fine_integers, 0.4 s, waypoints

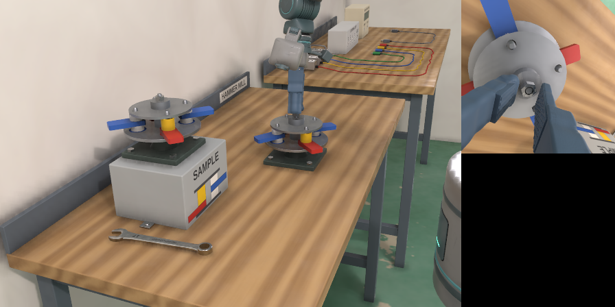R 530 -173 136, -5 29 -96, -19 94 29, 25. Camera 175 982 530, 39 -84 -39, -91 -40 -4
52983,-17315,13611,2991,-30696,-4576,2466

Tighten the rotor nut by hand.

52283,-17730,13604,16192,-24632,-3790,2465
